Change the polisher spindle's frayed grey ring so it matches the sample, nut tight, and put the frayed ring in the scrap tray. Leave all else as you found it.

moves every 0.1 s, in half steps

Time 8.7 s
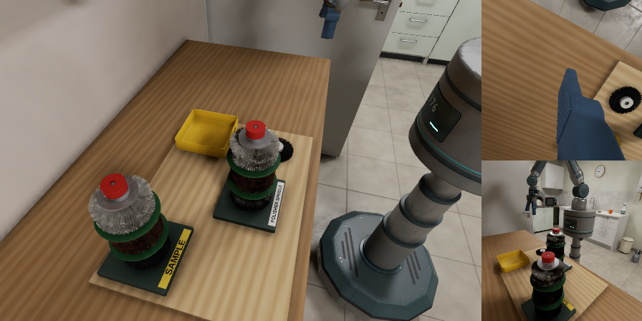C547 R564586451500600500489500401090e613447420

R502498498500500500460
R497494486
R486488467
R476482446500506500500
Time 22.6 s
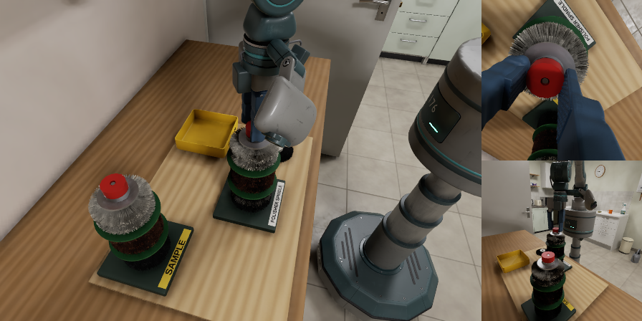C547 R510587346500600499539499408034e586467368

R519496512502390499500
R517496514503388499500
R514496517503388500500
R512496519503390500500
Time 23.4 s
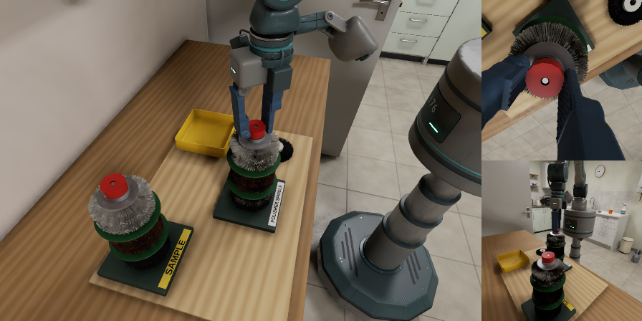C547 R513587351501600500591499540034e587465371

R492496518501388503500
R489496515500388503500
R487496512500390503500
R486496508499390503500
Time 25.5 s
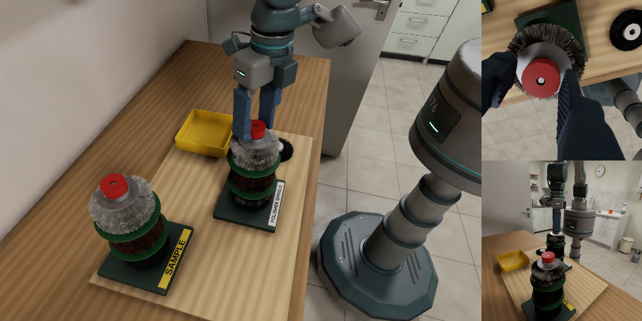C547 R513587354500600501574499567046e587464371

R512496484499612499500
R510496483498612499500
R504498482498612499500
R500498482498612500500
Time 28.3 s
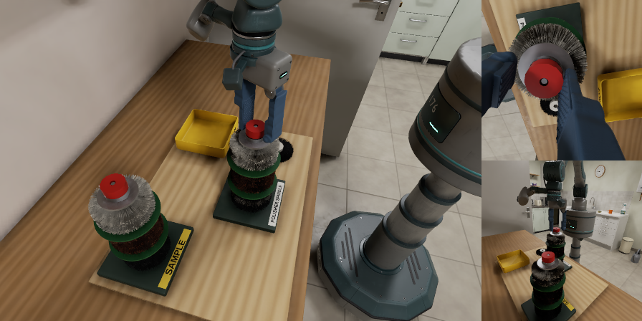C547 R506587353499600501425498566046e583469371

R503498503500500500460
R503496503500500500460
R501496504500500500490
R499496499500472500490
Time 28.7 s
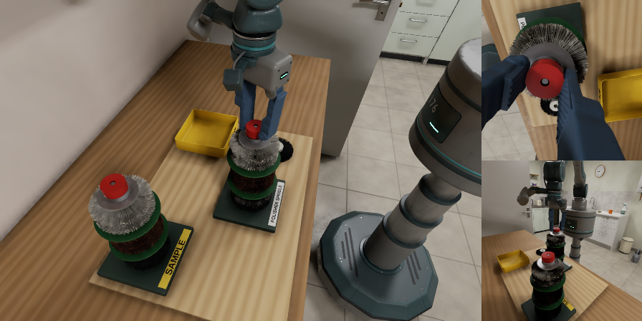C547 R506587353499600501425498566034e583469371

R496496493500426500490
R496496488500396500500
R500496487500390500500
R503496487500388500500
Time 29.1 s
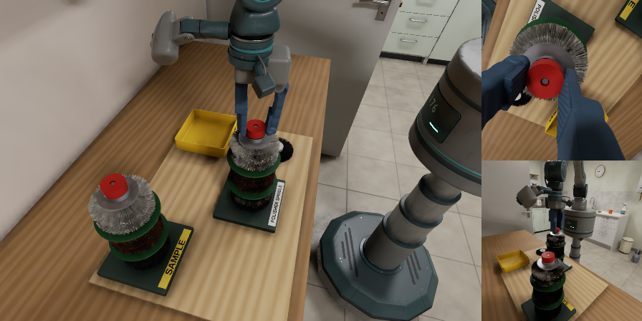C547 R505587350499600500400499494034e583469370

R505496486500388500500
R510496487500388500500
R513496488500388500500
R515496491500388500500
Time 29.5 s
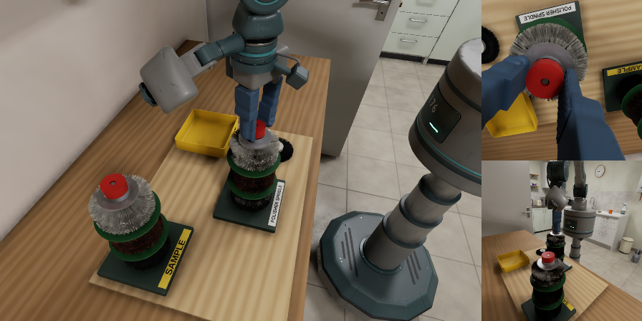C547 R506587347499600499439499421034e583469368

R517496494500388500500
R519496497501388502500
R520496501501388502500
R521496505500388500500
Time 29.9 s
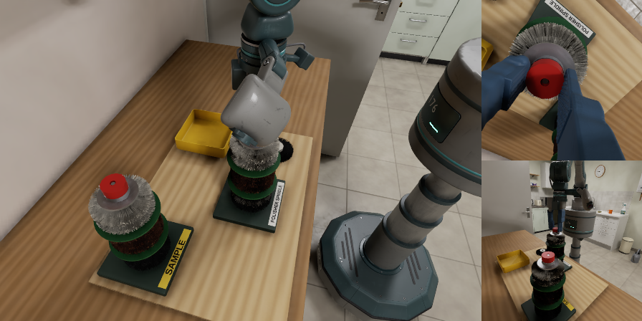C547 R509587346500600499508499400034e585468368

R519496509502388500500
R519496512502388501500
R516496516502390501500
R514496517502390501500
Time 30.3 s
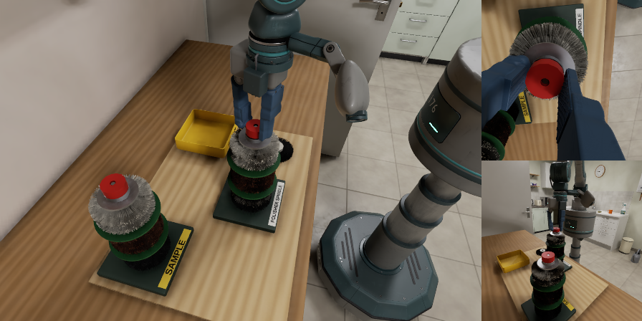C547 R512587347501600499580499440034e586466369

R510496520501388502500
R506496522503388501500
R503496522502388502500
R498496520502390502500
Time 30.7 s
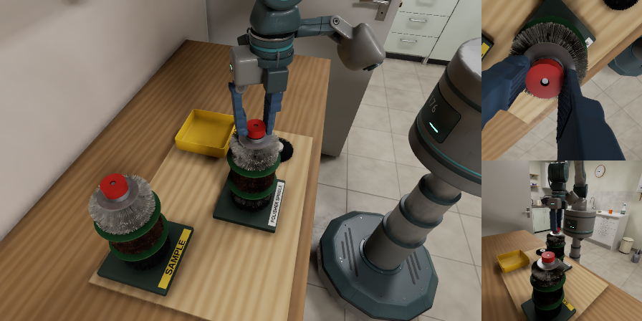C547 R513587351502600500595498531034e587465370

R496496520502390502500
R492496518501388503500
R490496515500388503500
R487496512500390503500
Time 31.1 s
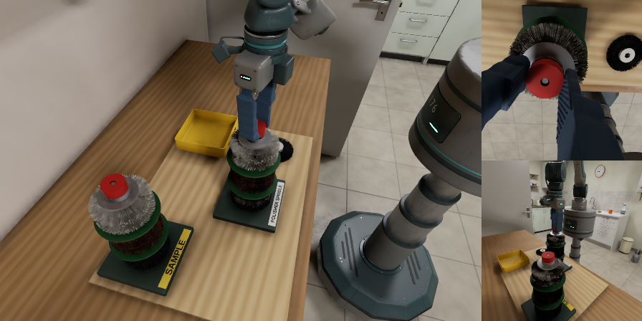C547 R511587354502600501549498587034e586466371

R486496508499390503500
R489496506499418503500
R496496504498462502500
hold
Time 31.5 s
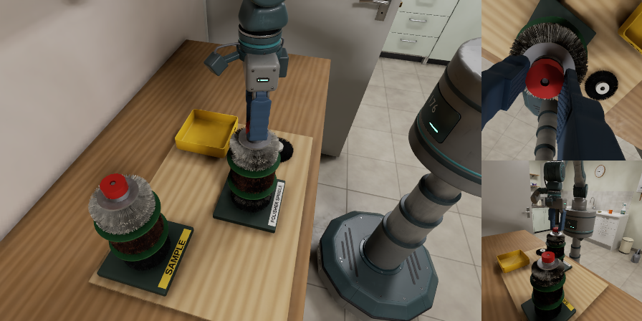C547 R509587354501600501493499600034e585467371

hold
R502496504498502502512
hold
hold
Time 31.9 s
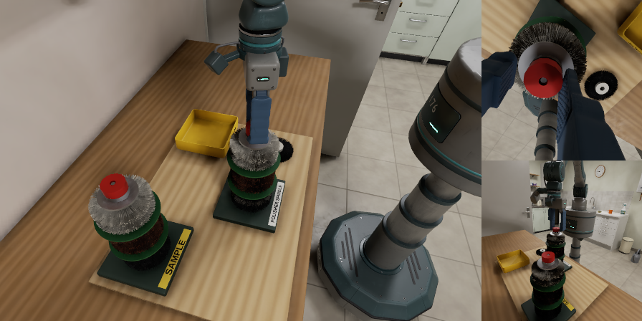C547 R509587355501600501493499600046e585467372

R502496502500500502500
R502498500
R506498502500516500500
R510498507500542500500
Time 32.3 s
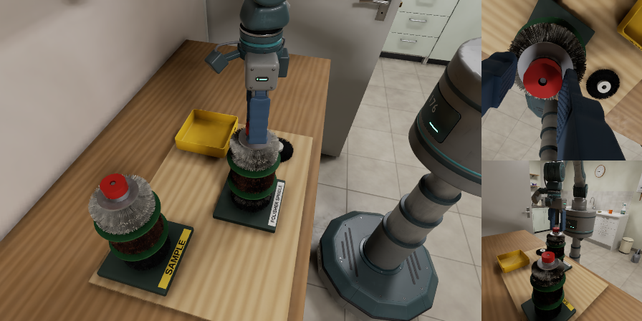C547 R509587355500600501498499600046e585467372

R514496506500570500500
R518496500498592500500
R521498493498604500500
R519498489500610500500
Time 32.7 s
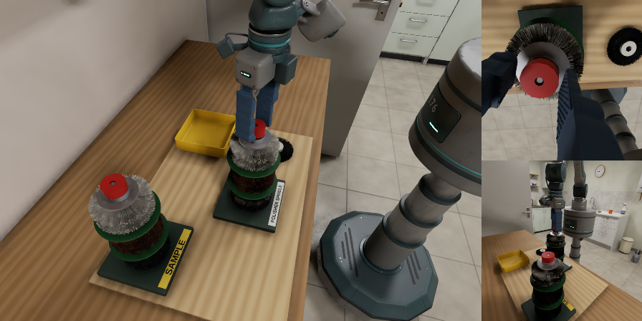C547 R513587354500600501566499575046e586465372

R516496484500612500500
R512496484499612499500
R507498483498612499500
R504498482498612499500
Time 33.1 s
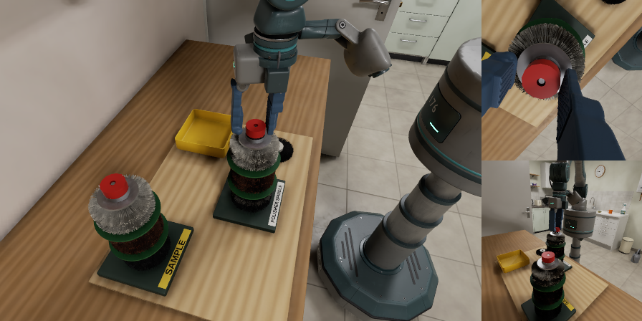C547 R514587350501600501600499500046e587464370

R500498482498612500500
R496496482498610500500
R493496485498610501500
R488498488500612500500
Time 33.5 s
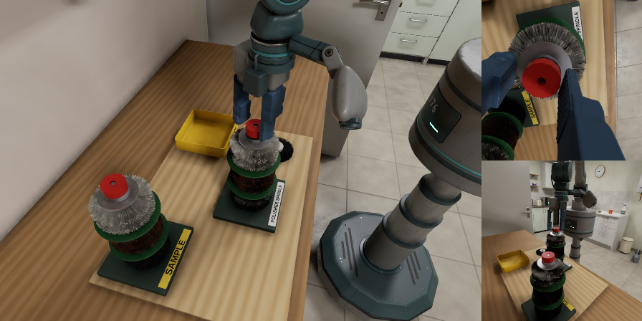C547 R513587346501600500566500425046e587465368

R486498491499612499500
R483498493497612500500
R483496499499612502500
R483496503500610502500
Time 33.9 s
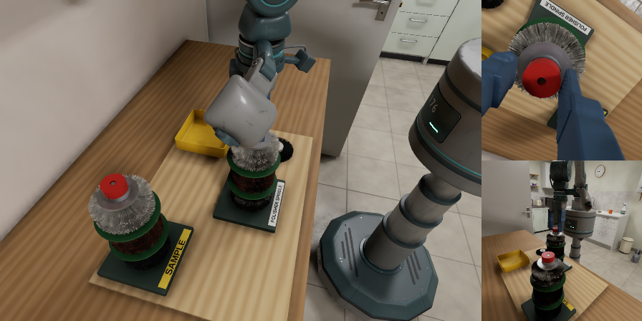C547 R509587345501600499498499400046e585468367

R482498508500610502500
R484498512500612500500
R487496515500612500500
R491496517500612503500
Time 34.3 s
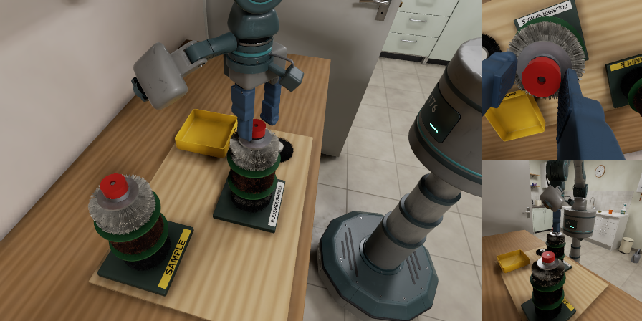C547 R505587347500600499424500435046e583470368

R494498519500610503500
R498496521500610500500
R502496521500610500500
R506498523500610500500
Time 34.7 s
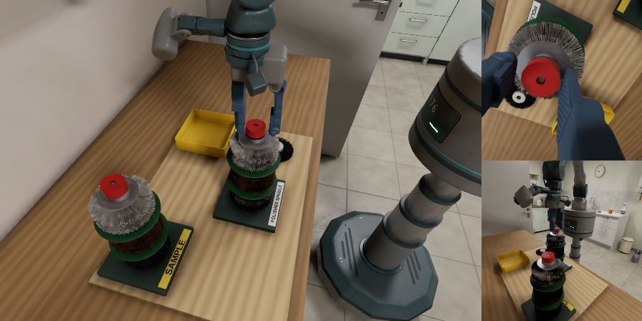C547 R504587351499600500401499513046e582470370

R510498517502596500500
R510496511502574499500
R510496506500546500500
R507496502500518500500
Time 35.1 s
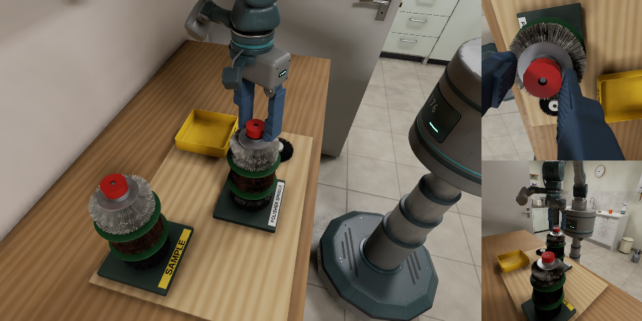C547 R505587353499600500424499565046e583469371

R504498502
hold
R503498503500500500460
R503496503500500500460
R503496503500500500460
hold
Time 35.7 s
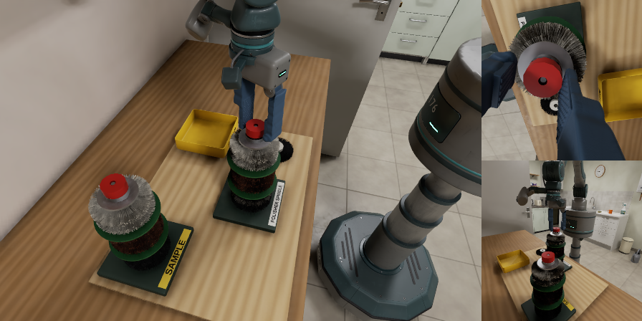C547 R506587353500600501425499566046e583469371

hold
hold
hold
R503496500500500500463
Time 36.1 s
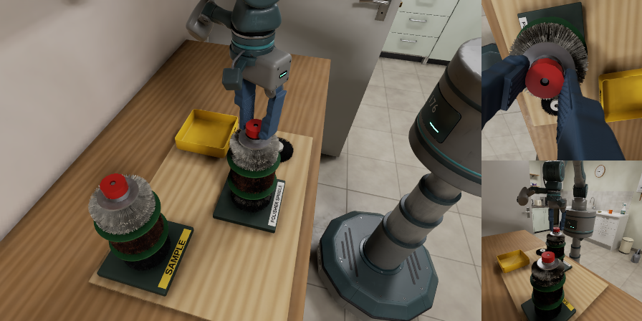C547 R506587353500600501425499566034e583469371

R500496503
R499496498498470501500
R496496493500426500500
R496496488500396500500
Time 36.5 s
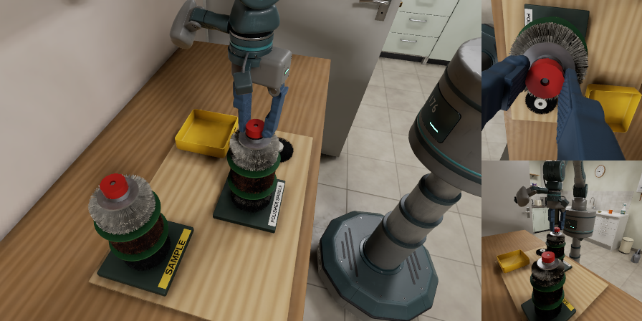C547 R505587352500600501410500544034e583469370

R497496486498388501500
R502496485499388502500
R505496486500390502500
R509496485500390500500
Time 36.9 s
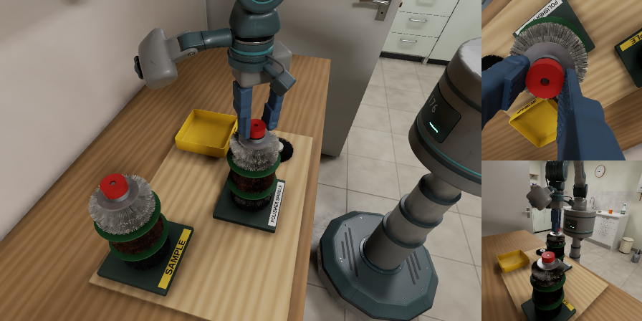C547 R505587348499600500412500453034e583470369

R513496488498388499500
R516496491500388500500
R519496493500388500500
R520496497500388500500
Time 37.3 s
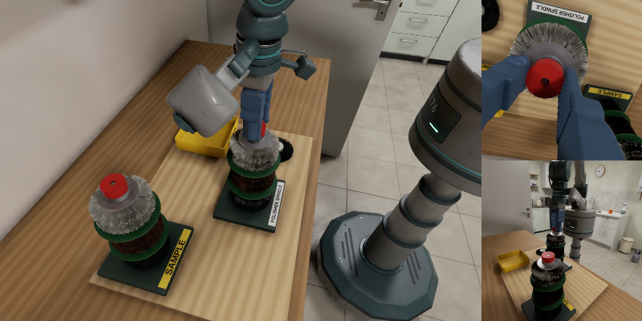C547 R508587346500600500477500403034e584469368

R522496501500388500500
R521496505500388500500
R519496508500390500500
R519496512500390500500
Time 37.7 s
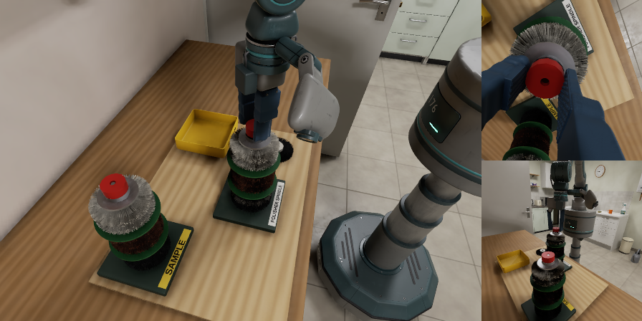C547 R511587346500600499558500418034e586466368

R517496514500388500500
R514496517501388498500
R510496520502390499500
R507496521502390499500
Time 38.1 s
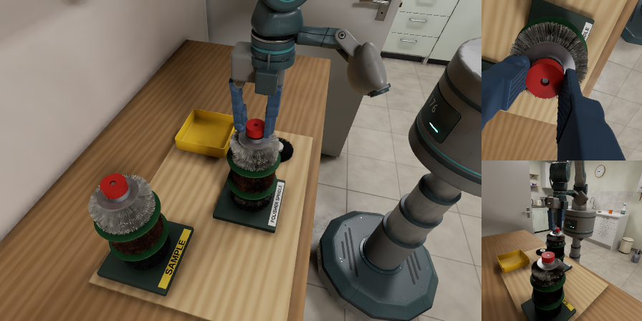C547 R513587349501600499599499489034e587465369

R503496522502388500500
R498496520502388500500
R496496520502388500500
R492496518502388501500
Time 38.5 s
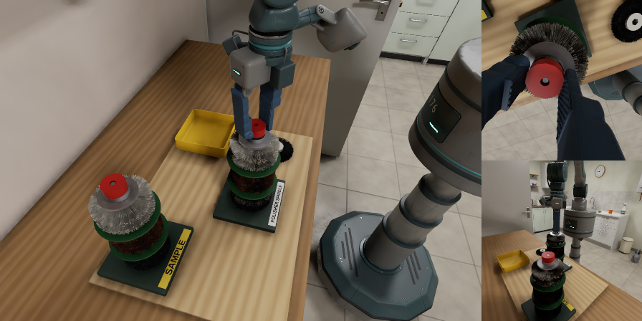C547 R513587352501600500581499559034e587465371

R489496515502390501500
R487496512501390501500
R484496509501390502500
R489496506501418502500
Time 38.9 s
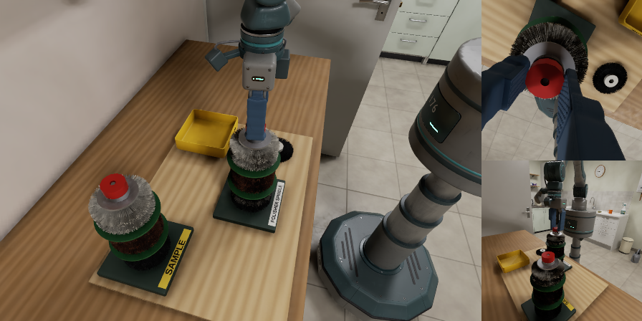C547 R509587354501600501502499600034e585467372

R494496505500464502500
R500496504
R502496504500500502500
hold
R502496504500500502512
hold
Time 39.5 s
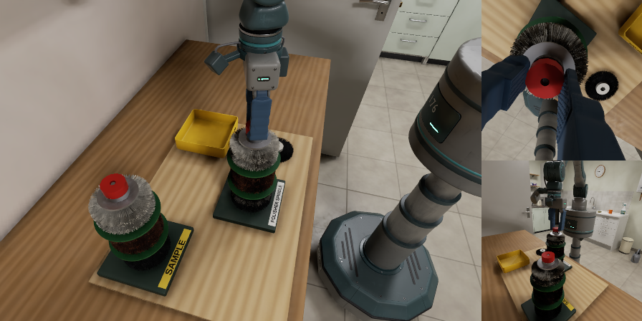C547 R509587354501600501493499600034e585467372

R502496504500502502500
hold
hold
R506498502500516500500
